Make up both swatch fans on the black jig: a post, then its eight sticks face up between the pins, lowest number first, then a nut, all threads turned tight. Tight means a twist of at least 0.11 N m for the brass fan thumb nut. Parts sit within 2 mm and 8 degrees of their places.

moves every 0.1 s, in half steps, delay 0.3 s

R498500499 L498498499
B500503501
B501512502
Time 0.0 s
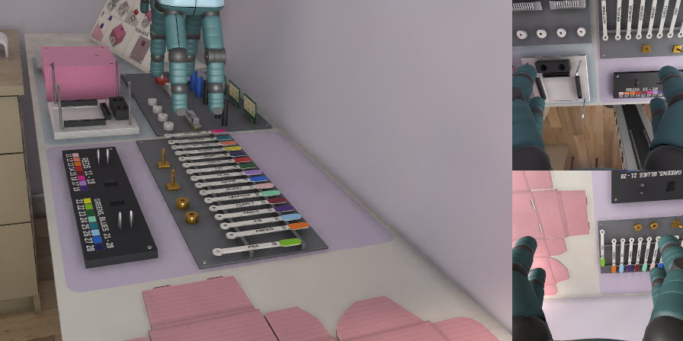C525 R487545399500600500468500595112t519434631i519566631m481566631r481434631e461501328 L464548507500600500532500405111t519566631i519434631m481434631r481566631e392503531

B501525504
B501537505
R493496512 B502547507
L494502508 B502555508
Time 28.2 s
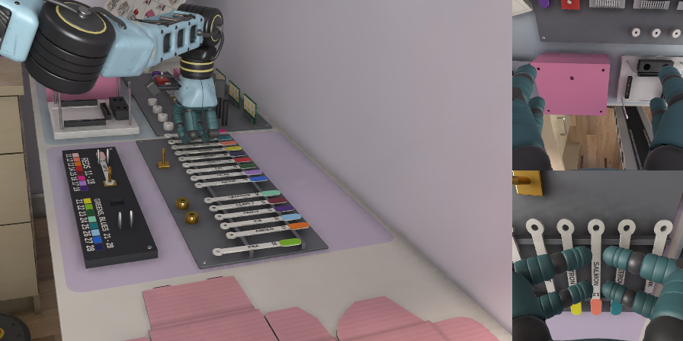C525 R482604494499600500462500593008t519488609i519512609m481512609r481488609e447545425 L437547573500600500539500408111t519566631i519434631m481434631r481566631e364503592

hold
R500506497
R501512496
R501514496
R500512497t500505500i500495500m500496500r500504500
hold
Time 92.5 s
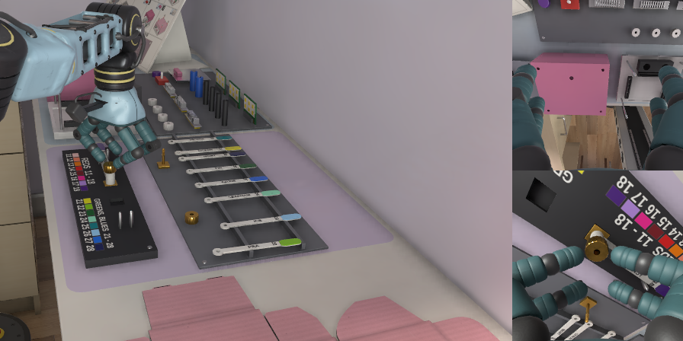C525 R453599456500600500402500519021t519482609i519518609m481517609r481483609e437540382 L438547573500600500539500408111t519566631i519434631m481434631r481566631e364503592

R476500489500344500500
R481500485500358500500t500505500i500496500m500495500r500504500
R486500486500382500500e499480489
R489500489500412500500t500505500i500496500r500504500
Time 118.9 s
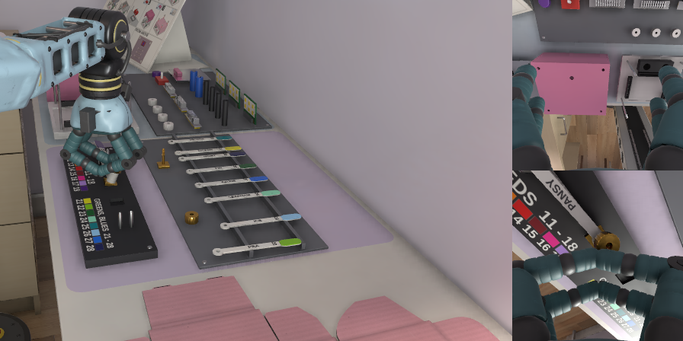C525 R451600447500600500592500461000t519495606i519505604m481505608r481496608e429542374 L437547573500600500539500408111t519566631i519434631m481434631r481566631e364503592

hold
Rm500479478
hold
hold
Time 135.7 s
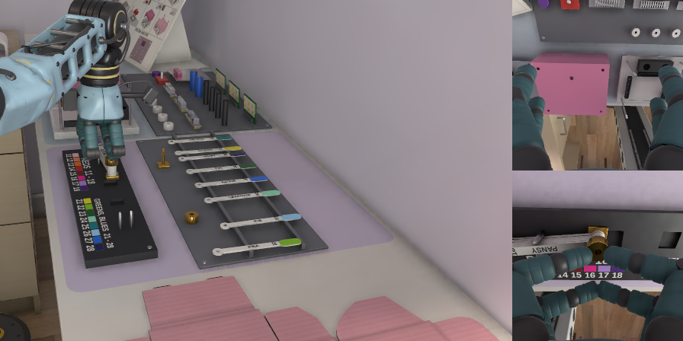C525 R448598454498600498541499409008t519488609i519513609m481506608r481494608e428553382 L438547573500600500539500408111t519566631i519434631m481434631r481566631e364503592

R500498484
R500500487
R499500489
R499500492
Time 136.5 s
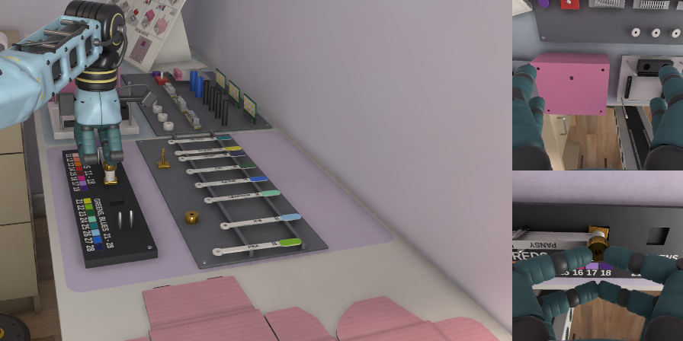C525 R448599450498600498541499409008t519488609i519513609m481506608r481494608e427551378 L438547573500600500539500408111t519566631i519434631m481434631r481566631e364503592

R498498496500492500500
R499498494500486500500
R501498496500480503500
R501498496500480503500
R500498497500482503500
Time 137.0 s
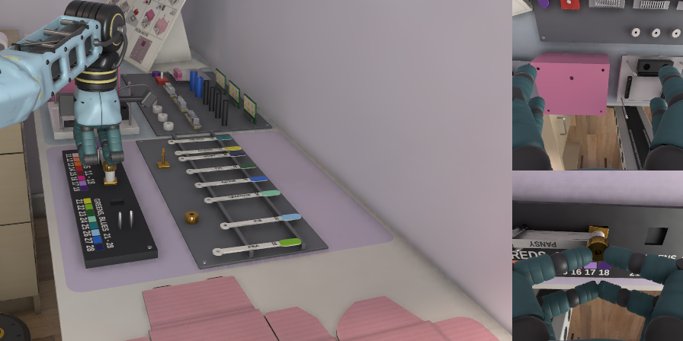C525 R448599450498600498543499410008t519488609i519513609m481506608r481494608e427550378 L438548573500600500539500408111t519566631i519434631m481434631r481566631e364503592

hold
hold
hold
hold
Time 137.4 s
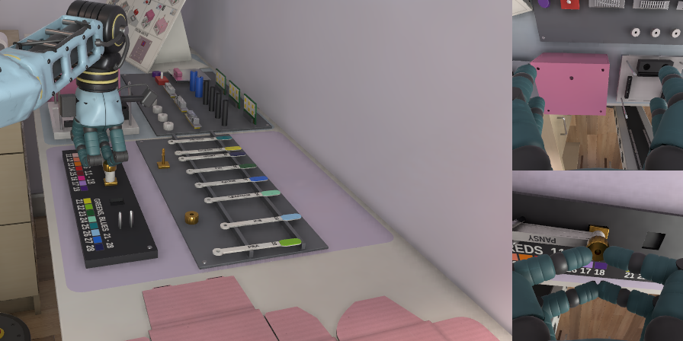C525 R449598449497600498552500414008t519488609i519512609m481506608r481494608e427550378 L438547573500600500539500408111t519566631i519434631m481434631r481566631e364503592

hold
R498500499501498498500
R498500499501496498500
R498498499500494500500
hold
R498498499500496500500
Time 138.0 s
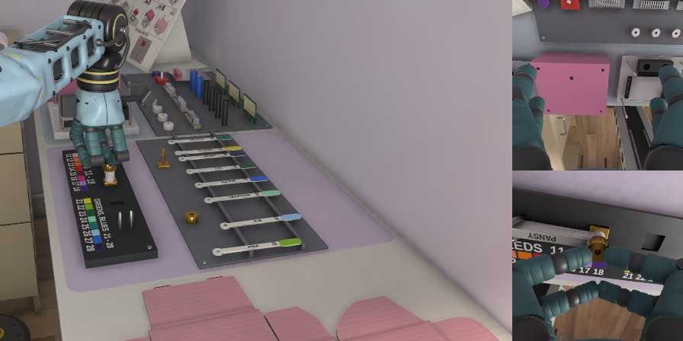C525 R449598449497600498554500416008t519488609i519512609m481506608r481494608e427550377 L438547573500600500539500408111t519566631i519434631m481434631r481566631e364503592

R497500500
R497502500
hold
R498504499
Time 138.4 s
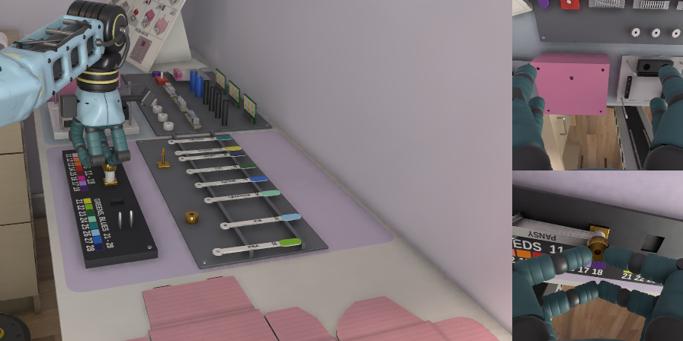C525 R449598449497600498555500417008t519488609i519512609m481506608r481494608e427550377 L438547573500600500539500408111t519566631i519434631m481434631r481566631e364503592

R498504499
R498504499
R498504499
hold
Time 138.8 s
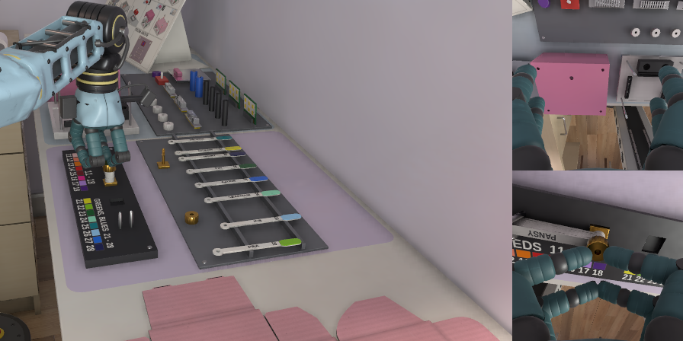C525 R449599449497600498556500417008t519488609i519512609m481506608r481494608e427550377 L438547573500600500539500408111t519566631i519434631m481434631r481566631e364503592

hold
hold
R498500499t500505496i500492495m500494496r500506496
Rt500508494i500488492m500490493r500510493
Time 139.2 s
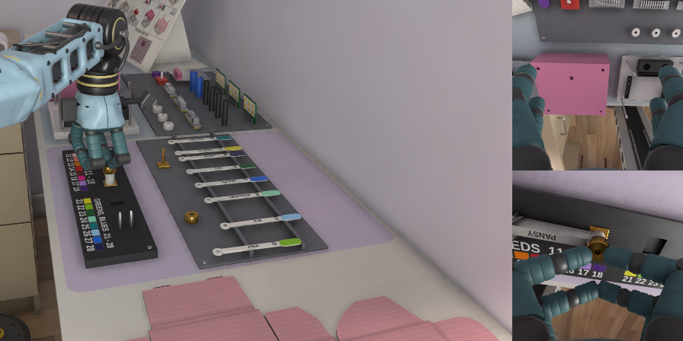C525 R449600449497600498556500417008t519488609i519513609m481506608r481494608e427550377 L438547573500600500539500408111t519566631i519434631m481434631r481566631e364503592

R498502499m500490492r500510492
R498502499500502500500i500488491
R497502500500508500500r500510492
R496502502500516500500
R496502505500528500500
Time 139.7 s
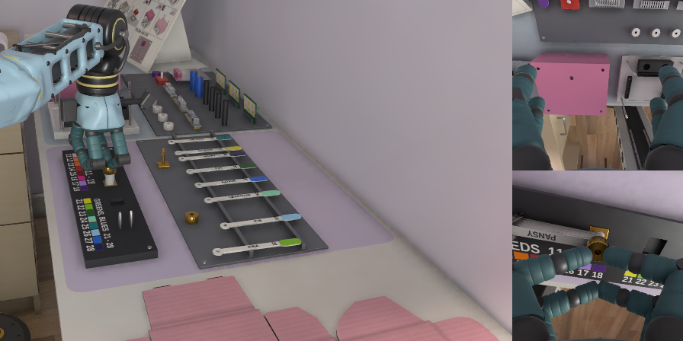C525 R449600449497600498556500417008t519488609i519512609m481505608r481495607e427550377 L438547573500600500539500408111t519566631i519434631m481434631r481566631e364503592

R496502505500536500500
R495502506500542500500
R495502506500544500500
R496502505500542500500
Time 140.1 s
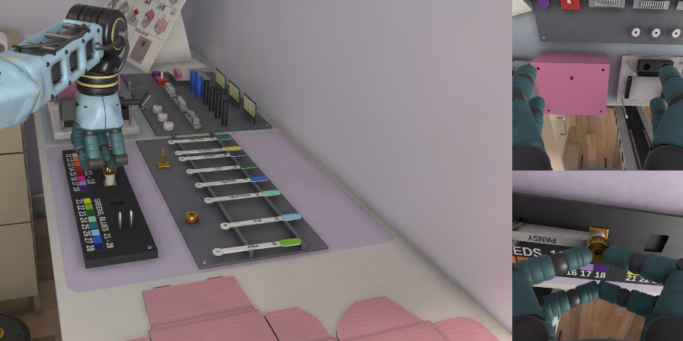C525 R448600450497600498543500410008t519488609i519513609m481506608r481495607e427551378 L438547572500600500539500408111t519566631i519434631m481434631r481566631e364503592

R496502505500536500500
R498502503500528500500
R498502503500522500500
hold
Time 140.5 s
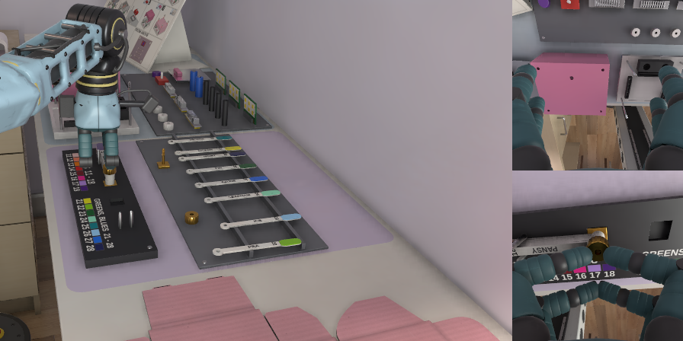C525 R448600451497600499525500403008t519488609i519513609m481506608r481495607e426553379 L438548573500600500539500408111t519566631i519434631m481434631r481566631e364503592

hold
hold
hold
hold
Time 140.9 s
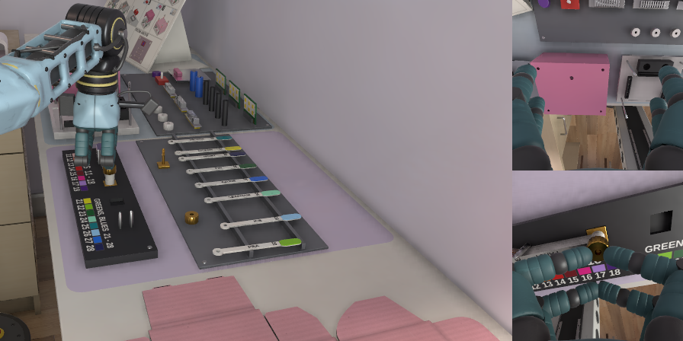C525 R448600451497600499516500401008t519488609i519513609m481506608r481495607e426553379 L438547573500600500539500408111t519566631i519434631m481434631r481566631e364503592

R498500499500500500500
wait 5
Rm500491492r500509492
Rm500492492r500508492
Rt500506496i500491494m500494495r500505495
Rt500502499i500497499m500500499r500500499
Rt500499500i500501500m500504500r500496500
Rt500496500i500504500m500506500r500494500
Rt500494500i500506500m500509500r500492500
Rt500494500i500507500m500511501r500489501
Rt500497500i500503500
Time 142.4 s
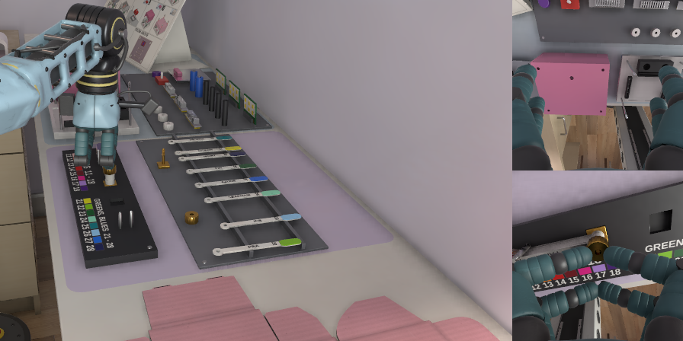C525 R448600451497600499516500401009t519488609i519513609m481508607r481493607e426553379 L438547573500600500539500408111t519566631i519434631m481434631r481566631e364503592

Rm500505501r500494501
R498500499502496501500r500498501
R500500497502482501500m500500501
R499500494503462500500
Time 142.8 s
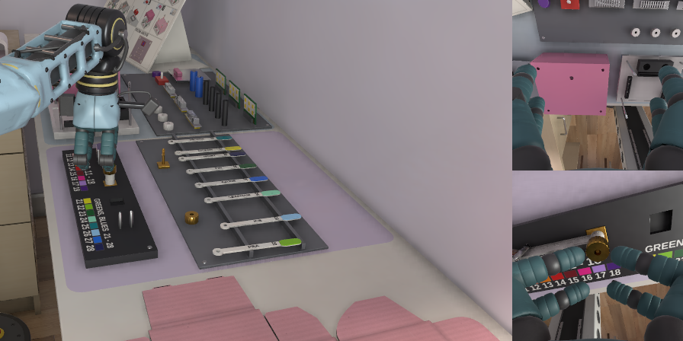C525 R448600451497600499516500401021t519482609i519519609m481518608r481482608e426553379 L438547573500600500539500408111t519566631i519434631m481434631r481566631e364503592

R501500488502432497500
R504500485502404497500m500499500r500501500
R508498483502378497500
R512498481502364497500
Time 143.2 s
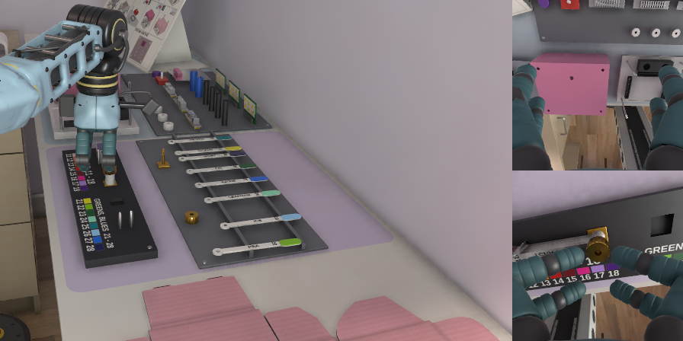C525 R448600450497600500532501405021t519482609i519519609m481519609r481481609e426552378 L438547573500600500539500408111t519566631i519434631m481434631r481566631e364503592

R517498485502354497500
R520500488502350497500
R522500492501348498500
R522500497501348498500
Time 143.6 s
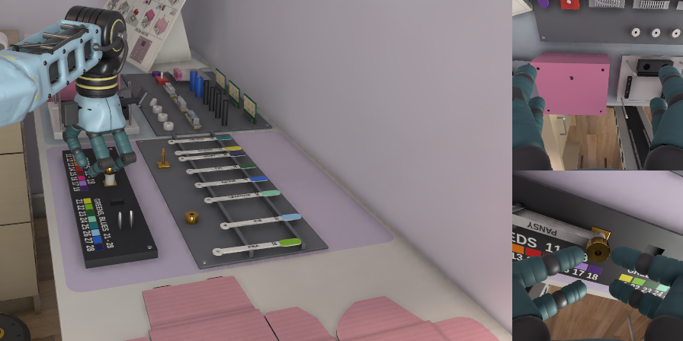C525 R450600448499600500585501447021t519482609i519519609m481518609r481482609e427547375 L438547573500600500539500408111t519566631i519434631m481434631r481566631e364503592

R522498502500348500500
R521498506500350500500
R517498511500358500500
R514498514500370500500t500505500i500495500m500495500r500505500
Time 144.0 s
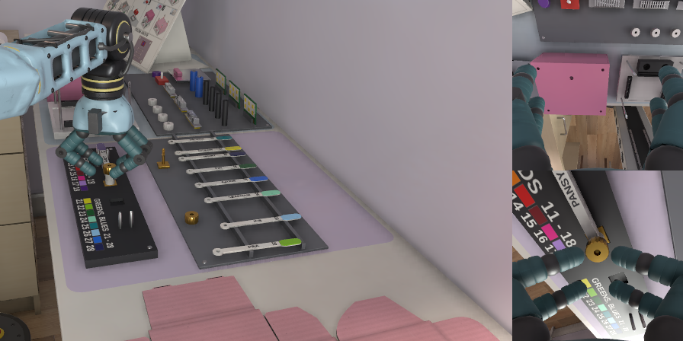C525 R453600447500600500599500516021t519482609i519519609m481518609r481482609e428544375 L438547572500600500539500408111t519566631i519434631m481434631r481566631e364503592

R509500512500394500500
R505498509500420500500m500495500r500505500
R502498507500450500500t500505500i500495500m500495500r500505500
R500498503i500495500m500495500r500505500
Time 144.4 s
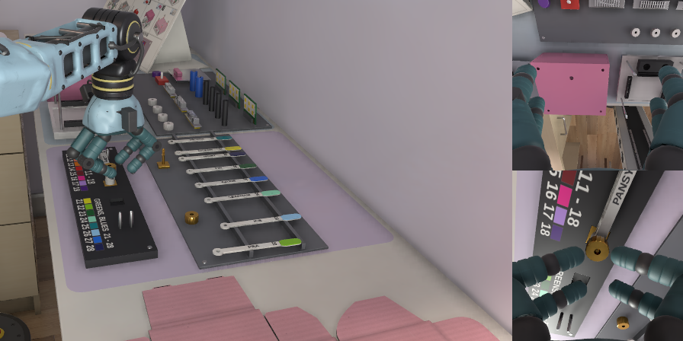C525 R456600449500600500555500583014t519485609i519516609m481515609r481485609e431544377 L438547573500600500539500408111t519566631i519434631m481434631r481566631e364503592

Rt500505500m500495500r500505500
Rt500499500i500500499m500495500r500505500
Ri500500499m500495500r500505500
Rt500502499i500498499m500499500r500500499
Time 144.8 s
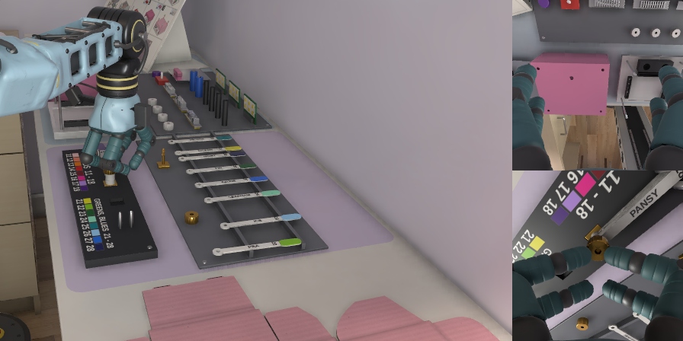C525 R457600450500600500536500593009t519488610i519513610m481510609r481490609e432544378 L438547572500600500539500408111t519566631i519434631m481434631r481566631e364503592

Rt500505497i500493496m500496496r500504496
Rt500508495i500489493m500492492r500508493
R498500499500502497500t500510493i500486490m500490490r500510491
R498502499500504497500m500491492r500509493
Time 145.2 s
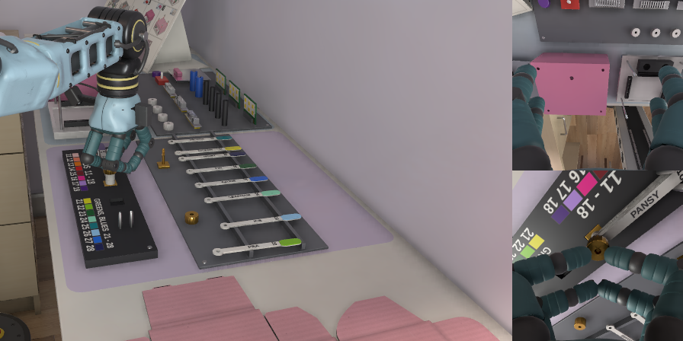C525 R457600450499600500536500593009t519488609i519513609m481506608r481493608e432544378 L438547573500600500539500408111t519566631i519434631m481434631r481566631e364503592

R498502499500510500500
R497502498500518500500
R497502495500530500500
R495502493500540500500
R495502493500546500500
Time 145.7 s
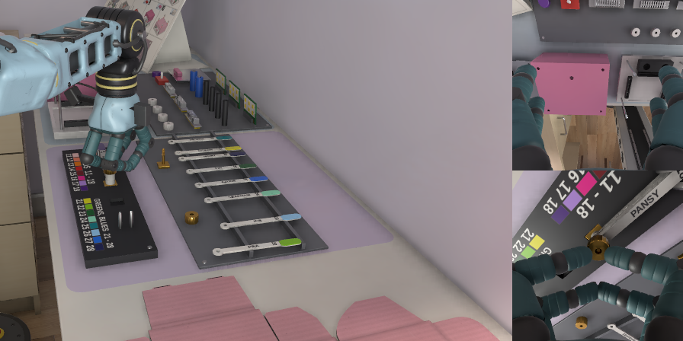C525 R457600450500600500538500592009t519488609i519513609m481505607r481495606e431544377 L437547573500600500539500408111t519566631i519434631m481434631r481566631e364503592

R493502492500550500500e497496495
R493502492500548500500
R492502494500546500500
R494502495500538500500
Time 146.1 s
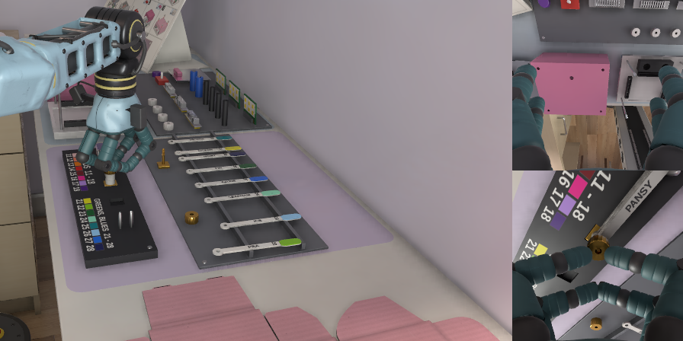C525 R456600449500600500559500581009t519488609i519513609m481505607r481495606e431544377 L437547573500600500539500408111t519566631i519434631m481434631r481566631e364503592

R495502496500530500500
hold
R497502498498510499500
R498502499
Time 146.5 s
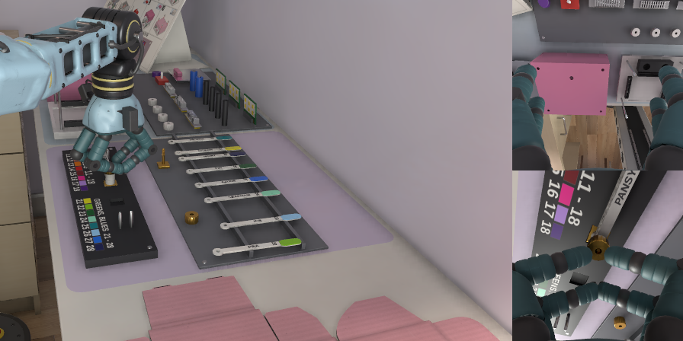C525 R456600448500600500574500567009t519488609i519513609m481505607r481495606e430543376 L438547572500600500539500408111t519566631i519434631m481434631r481566631e364503592

hold
hold
R498502499500502500500
R498502499500506500500i500485489m500491493r500509493
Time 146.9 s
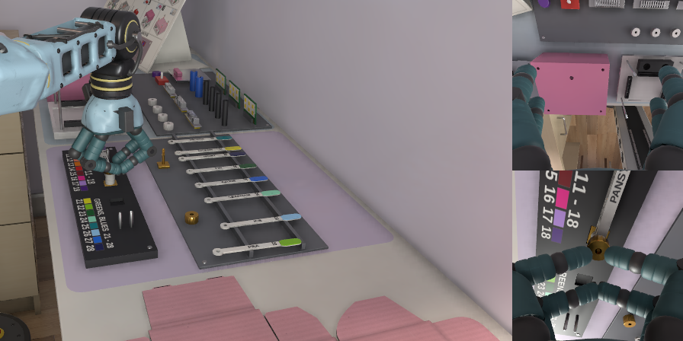C525 R455600448500600500578500563009t519488609i519513609m481505607r481495606e430543376 L437547573500600500539500408111t519566631i519434631m481434631r481566631e364503592

R497502498500514500500
R495502496500524500500i500485488m500490492
R492502497500534500500
R492502497500542500500
R491502495500548500500
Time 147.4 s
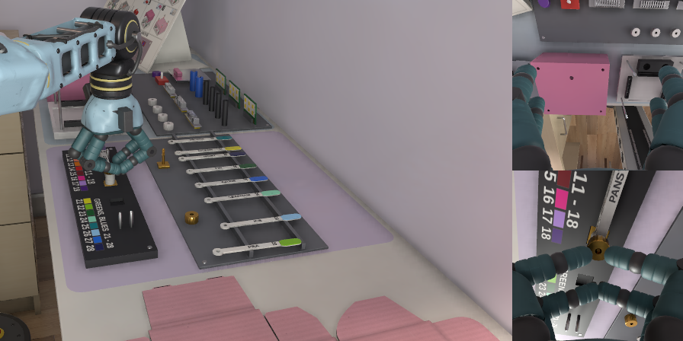C525 R455600448500600500580500560009t519488609i519513609m481505607r481495606e430543375 L437547573500600500539500408111t519566631i519434631m481434631r481566631e364503592

R491502495500546500500
R492502497500540500500
R494502498500530500500
R494502498500522500500
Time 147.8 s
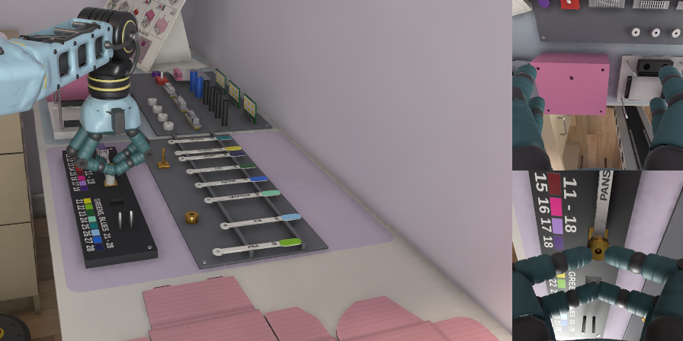C525 R454600447500600501591500541009t519488609i519513609m481505607r481495606e429543375 L438547572500600500539500408111t519566631i519434631m481434631r481566631e364503592

hold
hold
hold
hold
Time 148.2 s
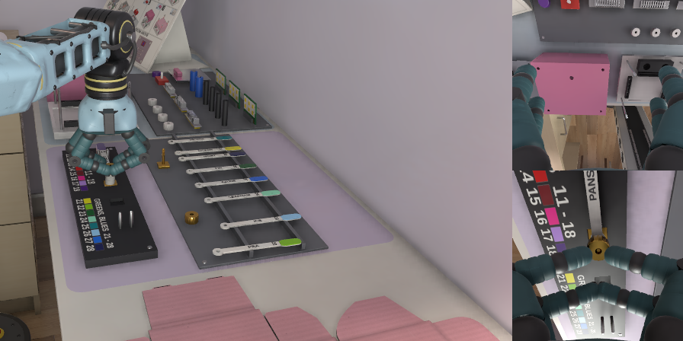C525 R454600447500600501597500526009t519488609i519513609m481505607r481495606e428544374 L437547573500600500539500408111t519566631i519434631m481434631r481566631e364503592

hold
R498502499497506500500t500511492i500483487m500489491r500510492
R496502499497514500500
R494502498500526500500
R493502499500534500500
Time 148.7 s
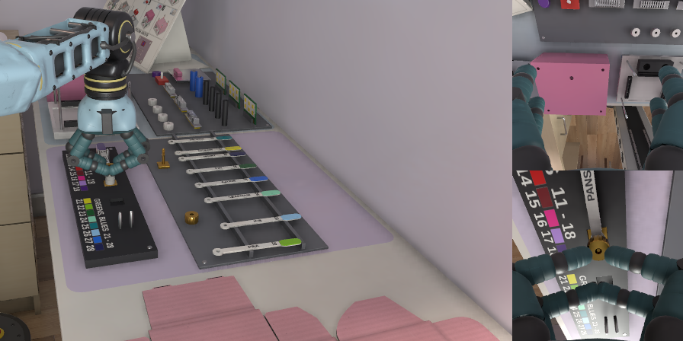C525 R453600447500600501597500524009t519488609i519513609m481505607r481495606e428544374 L438547573500600500539500408111t519566631i519434631m481434631r481566631e364503592

R491502498500542500500
R490502500500548500500
R490502500500550500500
R490502500500548500500
